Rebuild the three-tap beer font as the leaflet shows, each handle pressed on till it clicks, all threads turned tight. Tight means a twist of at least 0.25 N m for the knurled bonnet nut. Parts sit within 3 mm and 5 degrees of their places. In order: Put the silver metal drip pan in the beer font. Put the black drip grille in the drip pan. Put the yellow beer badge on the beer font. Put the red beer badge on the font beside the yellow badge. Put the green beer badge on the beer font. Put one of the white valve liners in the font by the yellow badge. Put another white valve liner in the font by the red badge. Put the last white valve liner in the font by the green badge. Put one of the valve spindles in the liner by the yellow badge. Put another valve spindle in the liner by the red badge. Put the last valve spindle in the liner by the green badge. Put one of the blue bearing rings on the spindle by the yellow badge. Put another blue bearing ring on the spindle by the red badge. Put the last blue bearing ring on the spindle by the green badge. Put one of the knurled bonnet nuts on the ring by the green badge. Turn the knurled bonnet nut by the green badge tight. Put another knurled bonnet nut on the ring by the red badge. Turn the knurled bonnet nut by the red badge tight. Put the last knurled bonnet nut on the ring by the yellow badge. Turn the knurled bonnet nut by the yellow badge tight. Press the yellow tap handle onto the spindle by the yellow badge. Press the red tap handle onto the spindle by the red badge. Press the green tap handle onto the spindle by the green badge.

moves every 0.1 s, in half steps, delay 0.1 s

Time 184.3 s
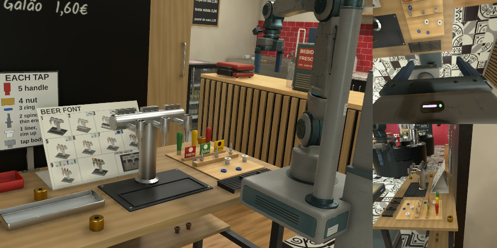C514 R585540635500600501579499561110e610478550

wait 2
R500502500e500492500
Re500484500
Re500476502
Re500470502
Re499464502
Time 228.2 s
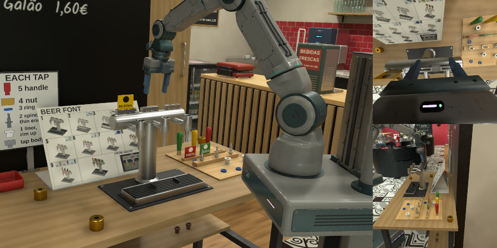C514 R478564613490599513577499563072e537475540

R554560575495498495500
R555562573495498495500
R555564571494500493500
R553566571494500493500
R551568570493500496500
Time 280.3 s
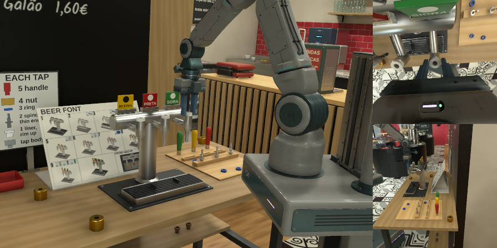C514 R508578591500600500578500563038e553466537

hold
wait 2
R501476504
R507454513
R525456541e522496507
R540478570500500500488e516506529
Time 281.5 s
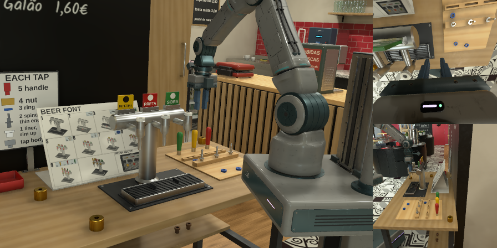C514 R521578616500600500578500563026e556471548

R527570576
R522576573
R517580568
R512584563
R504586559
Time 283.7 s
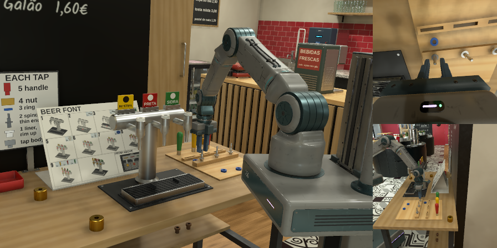C514 R527631647501600500578499563026e547511586

R498522500
hold
hold
R500500500500500500474
hold
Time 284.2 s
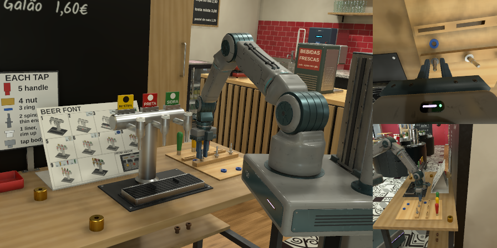C514 R527636647501600500578499563026e546515587

hold
hold
hold
hold
R501474498
R503444495
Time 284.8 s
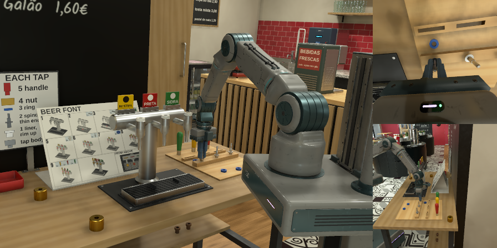C514 R527636647501600500578499563010e546515588

R504414491
R506400482
R502394475
R499394469
R493396463
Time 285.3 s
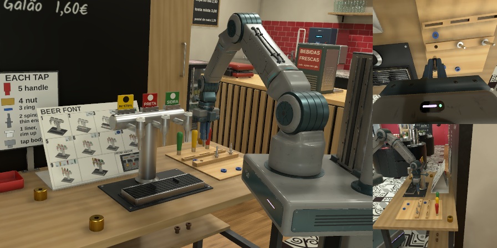C514 R528611642501600501578499563010e549499579

R487398458
R482402453
R477404450
R472408445
R468414440
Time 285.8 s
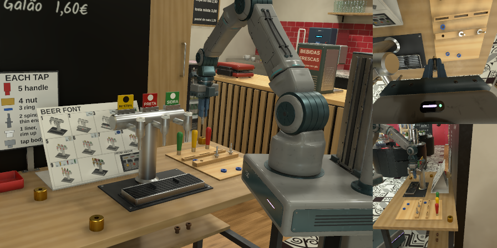C514 R524585630501600501578499563010e552481563

R463420435
R458424432
R453430429
R450434426
R448440424
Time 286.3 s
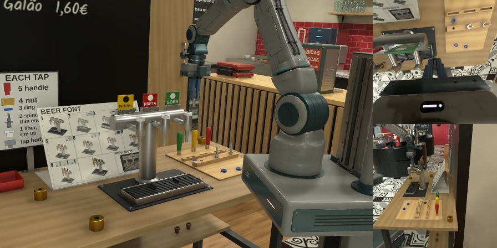C514 R512564612501600501578499563010e554470546

R445446421
R441454420
R438460419
R436468417e500492475
R435476413
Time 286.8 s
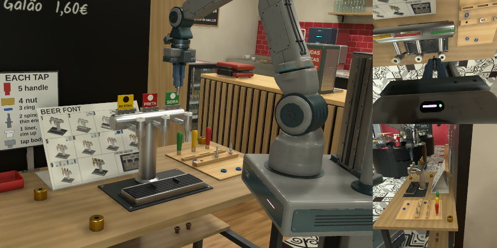C514 R496551591501600501578499563010e555465533

R435486415
R431498414498498500500
R431514416
R435530422
R447550435
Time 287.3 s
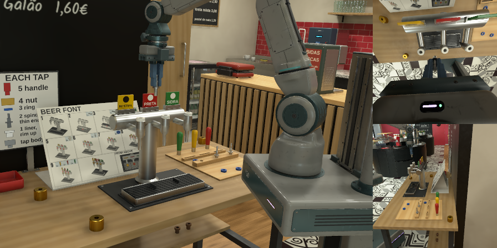C514 R478551569501600500578500563010e551465528

R461562452
R479560474
R491544490
R497522497
hold
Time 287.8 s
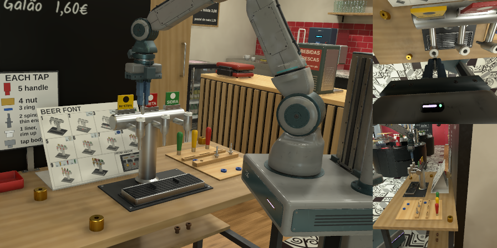C514 R470565560500600500577500563010e543468527

hold
hold
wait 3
R495502503501502498500
R491502506
R493502504
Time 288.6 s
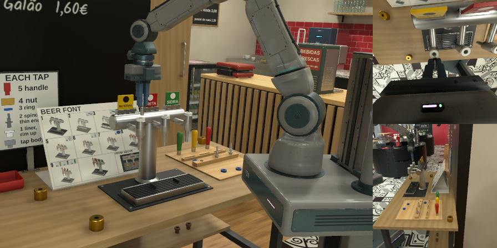C514 R470565560501600500578499563010e542469528

hold
hold
hold
hold
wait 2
R500502500
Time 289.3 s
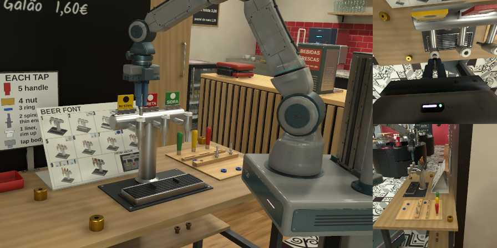C514 R469565561501600501578499563010e541469528

R500506500
R500510500
R500512500
R500512500
R498512500500500502500
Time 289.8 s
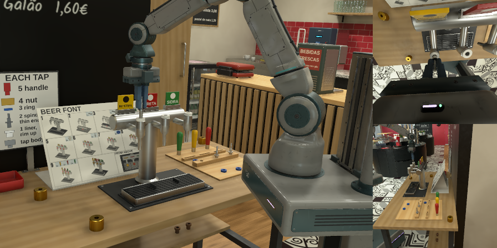C514 R469568561501600500578499563010e540469528

R498512500
R500510500
R500510500
R500510500
R500512500
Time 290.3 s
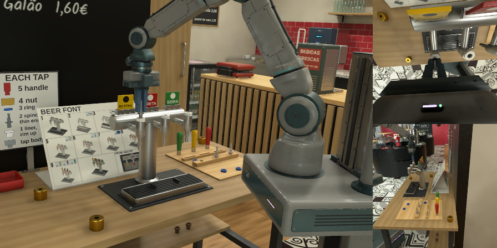C514 R469571561500600501578499563010e539470529

R500512500
R500510500
R500510500
R500510500
R500506500
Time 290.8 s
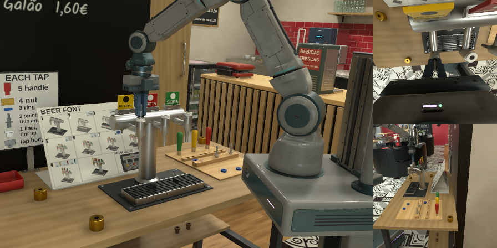C514 R469574561501600501578499563010e538471529

R500504500
hold
hold
R500500500
hold
hold
hold
R500500500500500500510
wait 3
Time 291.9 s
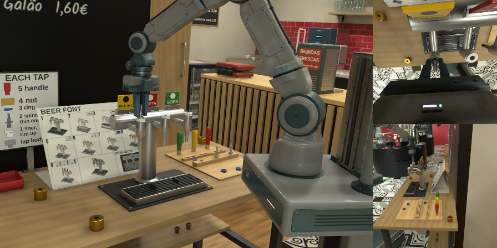C514 R469574561500600501578499563020e538471529

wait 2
R500476500
R503452503
R517434516
R532432535
R550454558
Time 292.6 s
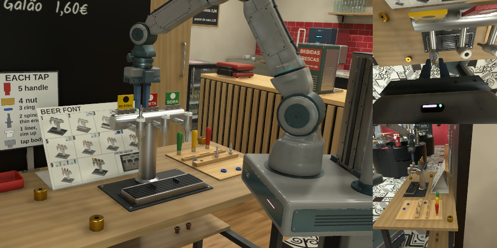C514 R470565562500600501578499563020e542469528

R564486573500500500506
R570508581
R570514581
R568520580
R568524580
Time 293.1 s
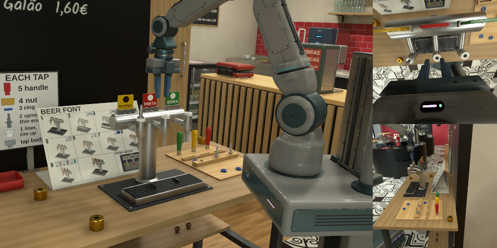C514 R487561581500600501578499563026e550466532

R568530580
R566532580
R565534578
R563536579
R563538579
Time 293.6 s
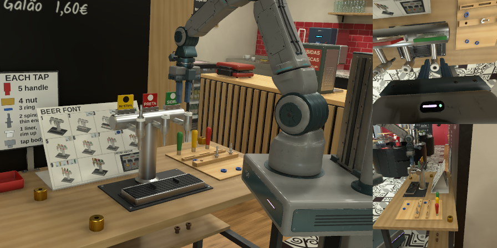C514 R505569602500600501578499563026e552468541

R561540579
R561544578
R560546576
R558546576500500502500
R554548577
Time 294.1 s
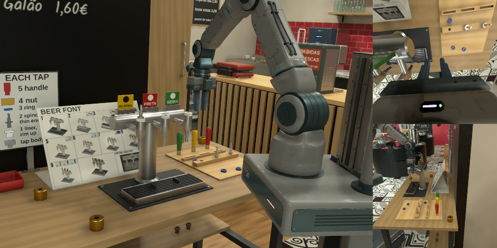C514 R522580622501600500578499563026e553475555

R554554577e515544566
R552558576e517550568
R550560574
R543562574
R536568571
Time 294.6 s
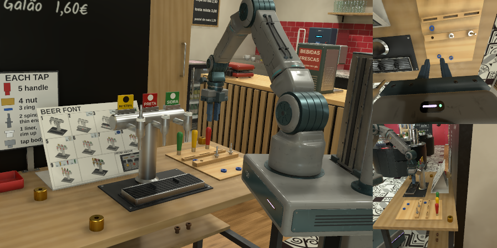C514 R537595643500600500578500563026e557487572

R532574568
R523576560
R513574550
R501560535
R495542520
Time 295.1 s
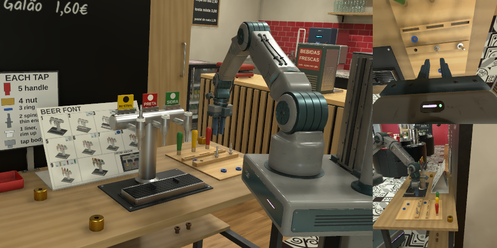C514 R544614660500600500578500563026e559507588

R496520507
hold
hold
hold
hold
R503522495500502500500
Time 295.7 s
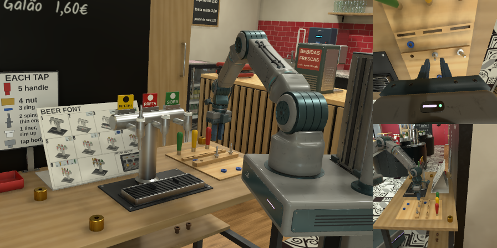C514 R544620662500600500578499563026e558512591

R506544492
R507556494
R503552497
R501546498
R500538498
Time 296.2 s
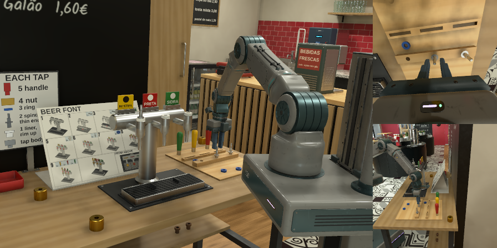C514 R545631661500600500578500562026e558518593

R500524500
hold
hold
R500498500500500500474
R500500500
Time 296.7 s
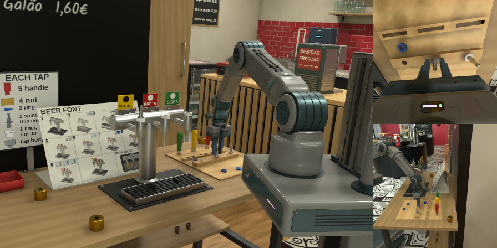C514 R545636661500600500578499562026e558521594

hold
hold
hold
hold
R501472498
R500442498
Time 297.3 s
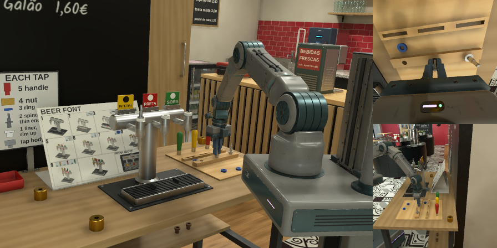C514 R545636661500600500578500562010e558521594

R496412493
R490398486
R483392475
R477394465
R470400454
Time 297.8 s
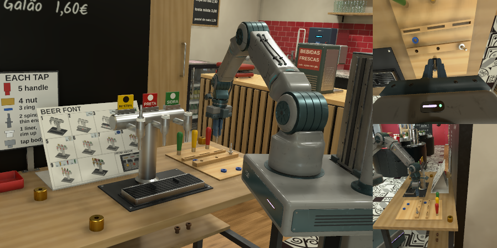C514 R542611657500600501578499562010e558505587

R464406445
R460414438
R456418433
R455424429
R453430427
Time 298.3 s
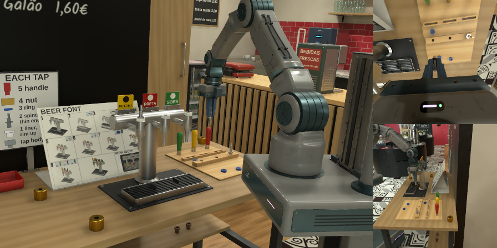C514 R532587641500600501578499562010e555486570

R450436424
R449438420
R448444416
R446448415
R443452413
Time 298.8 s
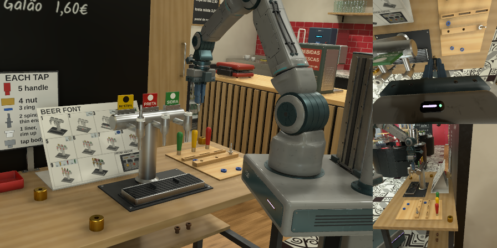C514 R518570620500600501579500562010e554473552

R443456411
R442464409
R442468409
R440476408
R440484408
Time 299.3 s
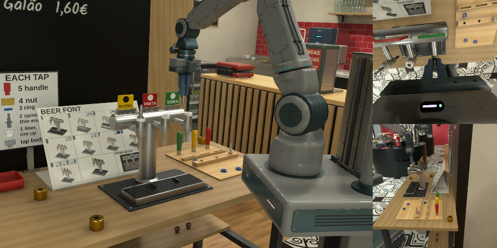C514 R502560596500600501579500562010e554466537

R445500411
R449512422
R465526445
R481532472
R493522489
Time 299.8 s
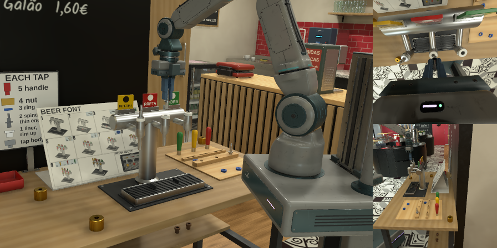C514 R489563577500600501579500562010e552465529

hold
hold
hold
hold
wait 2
R500502500
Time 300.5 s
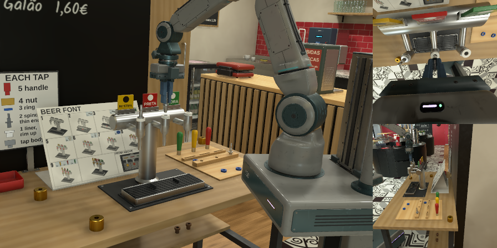C514 R488565576499600500579500562010e551465530

R500506500
R500510500
R500512500e499502511
R500512500
R502512500
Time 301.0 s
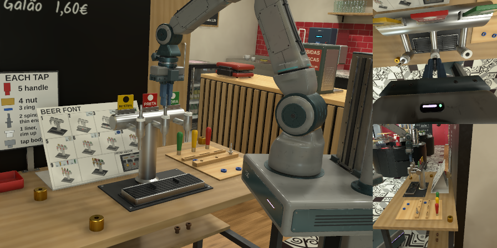C514 R488567576500600501579500562010e550466531

R501512498500498500500
R500510500
R500510500
R500510500
R500512500
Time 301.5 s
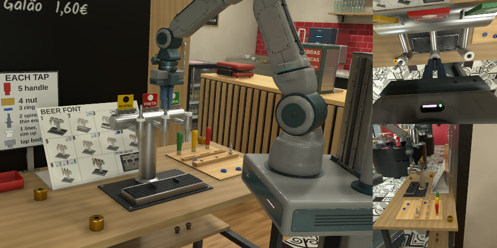C514 R488570576500600500578500563010e550466532

R500512500
R500510500
R500510500
R500510500
R500508500
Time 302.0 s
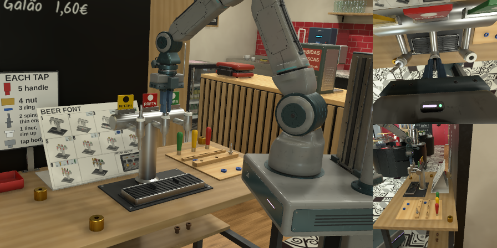C514 R488573576500600501578500563010e548467532

hold
hold
R500504500500500500510
hold
R500502500
hold
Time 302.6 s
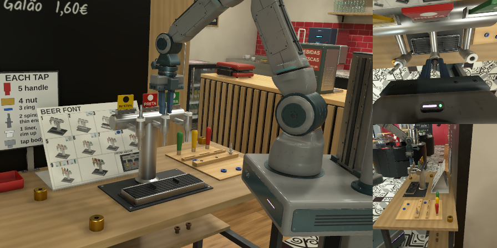C514 R488574576500600501578500563020e548467533

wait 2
R500472500
R503446503
R517432520
R532438544
R548466568
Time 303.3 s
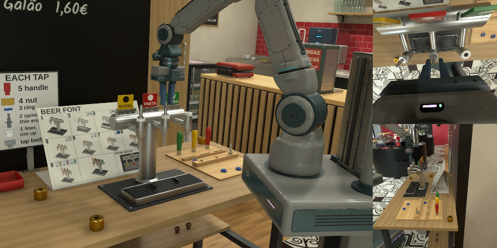C514 R490565578499600501578500563020e552465531

R558498582500500498506
R562520590
R564530589500500500500
R563534587
R560534584
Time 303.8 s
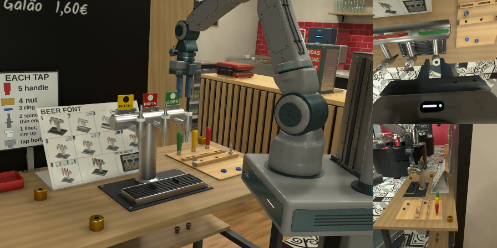C514 R505564599500600500578500563026e555466538

R560538584
R560540584
R560542584
R560544582
R560546582
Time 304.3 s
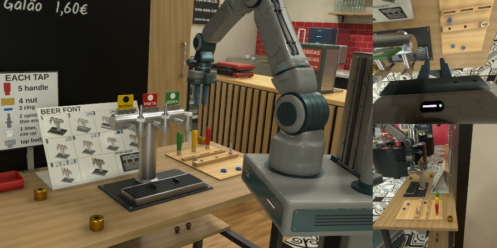C514 R522574621500600500578500563026e555473552

R560546582
R557548580
R557550578
R557552578
R557554578e527558567
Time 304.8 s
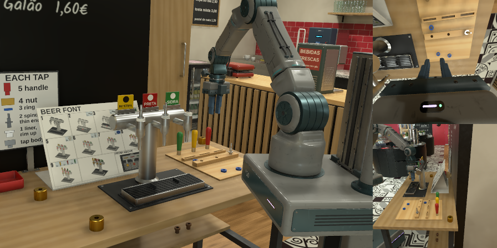C514 R538587643500600500578500563026e557484569

R554556577e529564565
R556558577e526568562
R553562573e523576560
R551566570e524580556
R545568563e523582550
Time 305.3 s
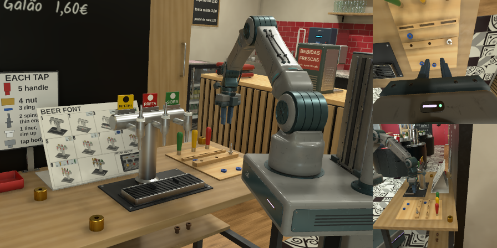C514 R554603663500600500578500563026e564502587

R538566554e519580543
R525556535e512564532
R515542517e507540519
R504522507e502518508
Re500506502
